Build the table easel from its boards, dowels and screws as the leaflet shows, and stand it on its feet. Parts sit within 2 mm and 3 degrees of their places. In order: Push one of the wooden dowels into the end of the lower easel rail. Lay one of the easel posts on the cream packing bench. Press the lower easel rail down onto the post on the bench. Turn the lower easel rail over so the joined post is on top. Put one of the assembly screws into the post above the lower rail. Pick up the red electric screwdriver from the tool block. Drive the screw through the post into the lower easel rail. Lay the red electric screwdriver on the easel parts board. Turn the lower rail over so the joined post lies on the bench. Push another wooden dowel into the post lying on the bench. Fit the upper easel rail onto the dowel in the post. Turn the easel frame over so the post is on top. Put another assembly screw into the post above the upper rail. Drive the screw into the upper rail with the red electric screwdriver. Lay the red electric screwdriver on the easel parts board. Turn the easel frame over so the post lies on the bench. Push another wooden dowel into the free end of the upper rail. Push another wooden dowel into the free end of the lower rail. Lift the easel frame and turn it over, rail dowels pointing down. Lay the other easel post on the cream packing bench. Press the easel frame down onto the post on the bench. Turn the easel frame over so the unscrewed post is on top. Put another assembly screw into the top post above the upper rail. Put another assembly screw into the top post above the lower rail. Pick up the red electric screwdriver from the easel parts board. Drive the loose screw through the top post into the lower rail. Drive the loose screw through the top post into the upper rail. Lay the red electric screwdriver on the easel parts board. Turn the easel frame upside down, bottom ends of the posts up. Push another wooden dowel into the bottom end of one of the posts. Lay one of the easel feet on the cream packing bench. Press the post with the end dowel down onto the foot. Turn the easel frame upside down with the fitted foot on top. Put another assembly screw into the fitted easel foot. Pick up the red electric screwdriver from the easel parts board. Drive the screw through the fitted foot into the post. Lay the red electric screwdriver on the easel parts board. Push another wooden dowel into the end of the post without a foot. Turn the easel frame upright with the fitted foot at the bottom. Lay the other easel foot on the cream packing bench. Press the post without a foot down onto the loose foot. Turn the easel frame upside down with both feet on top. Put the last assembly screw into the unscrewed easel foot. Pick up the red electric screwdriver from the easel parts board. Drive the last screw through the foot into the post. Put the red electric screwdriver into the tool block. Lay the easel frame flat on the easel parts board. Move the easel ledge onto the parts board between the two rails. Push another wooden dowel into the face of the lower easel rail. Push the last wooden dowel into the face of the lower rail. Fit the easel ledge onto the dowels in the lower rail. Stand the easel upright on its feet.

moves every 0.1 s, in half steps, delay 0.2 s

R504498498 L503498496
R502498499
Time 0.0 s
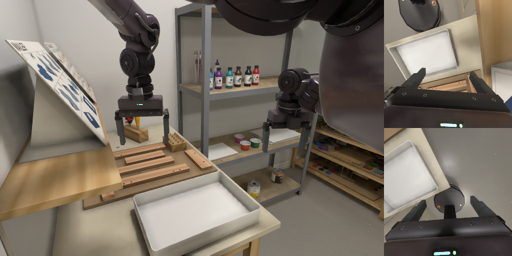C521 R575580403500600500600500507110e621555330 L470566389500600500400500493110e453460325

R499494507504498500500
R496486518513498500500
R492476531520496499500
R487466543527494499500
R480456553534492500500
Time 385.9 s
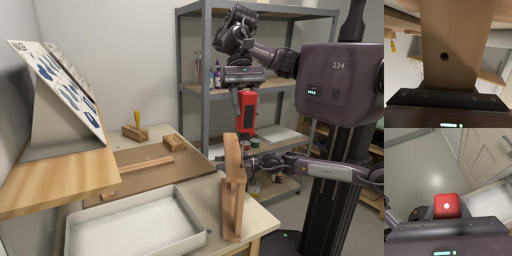C521 R539545385508583445401500486042e540496496 L526612439400501506494499400059e652597388

hold
R500512500
hold
R501512502
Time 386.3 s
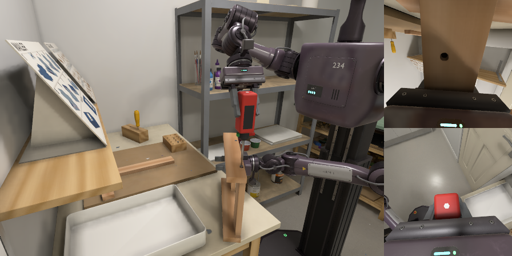C521 R539545384508583445401500486042e540496496 L526612439400501506494499400059e652597388

hold
R500512500
R500512500
hold
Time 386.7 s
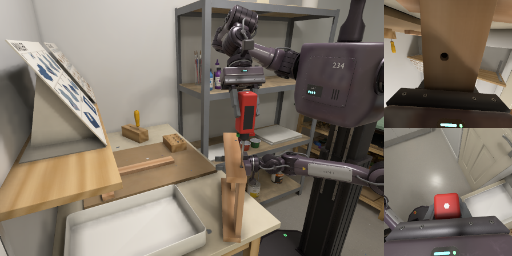C521 R539545385508583445401500486042e540497496 L526612439400501506494499400059e652597388

R501512502
R500514500
hold
hold
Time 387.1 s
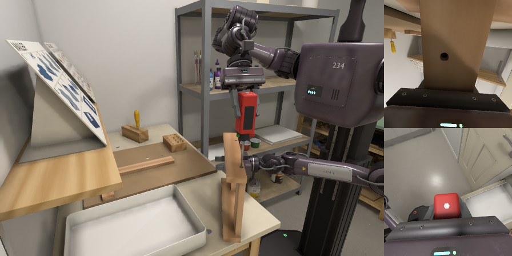C521 R539545385508583445401500486042e540497496 L526612439400501506494499400059e652597388

R500514500
hold
hold
R499514503
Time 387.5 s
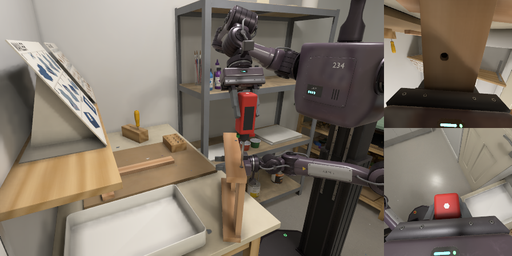C521 R539546384508583445401500486042e540497496 L526612439400501506494499400059e652597388

hold
R500514500
R500514500
R500514500
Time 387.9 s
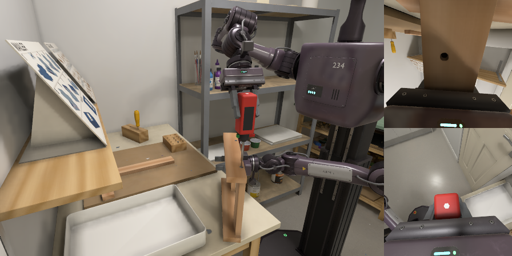C521 R539546385508583445401500486042e540497496 L526612439400501506494499400059e652597388

hold
R500516500
hold
R498516501
